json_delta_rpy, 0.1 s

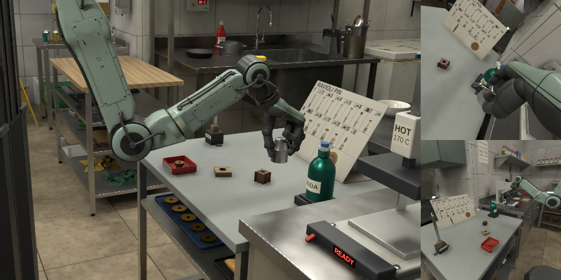R 602 142 204, 0 0 -100, 91 42 0, 37, tips 19 30 148, 32 87 150, 8 84 149, -13 52 67. Base. Camera 256 -1158 663, 11 94 -31, 99 -10 4

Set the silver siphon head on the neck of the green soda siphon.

{"arm": {"position": {"x": 19.4, "y": 7.7, "z": 9.8}, "grip": 0.19}}
